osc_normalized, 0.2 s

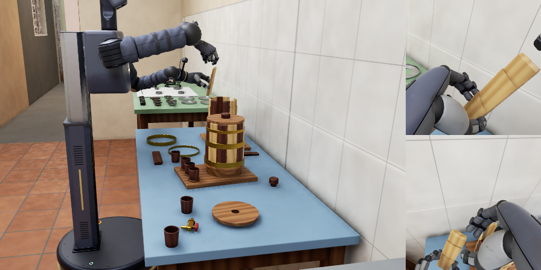R 557 176 412, 23 47 -85, 86 -50 -5, 27, tips 15 26 125, 24 68 125, 6 67 125, -10 40 66, -22 39 59. L 569 237 278, 75 -37 -55, -56 -80 -23, 33, tips 14 -22 124, 24 -70 125, 6 -71 125, -10 -43 56, -22 -42 51. Base. Camera 117 -1744 559, 20 94 -27, 98 -20 2

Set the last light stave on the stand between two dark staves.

[-0.002, -0.001, -0.004, -0.001, 0.001, -0.005, 0.43, 0.000, 0.000, 0.000, 0.000, 0.000, 0.000, 0.000, 0.000, 0.000, 0.000, 0.000, 0.000, 0.000, 0.000, 0.000, -0.027, -0.057, 0.005, -0.189, -0.141, 0.031, 0.61, 0.000, 0.000, 0.000, 0.000, 0.000, 0.000, 0.000, 0.000, 0.000, 0.000, 0.000, 0.000, 0.000, 0.000, 0.000, 0.000, 0.000, 0.000]
